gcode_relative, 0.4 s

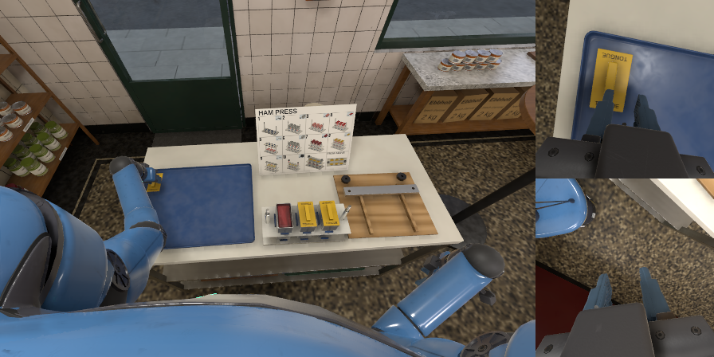R 316 -444 982, 0 0 -100, 87 -49 0, 40. L 521 589 924, 35 9 -93, 26 -97 0, 30. Base. Camera 99 14 1744, 54 10 -84, 19 -98 0

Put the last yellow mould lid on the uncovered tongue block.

T2 G91 G1 X1.8 Y20.4 Z-7.5
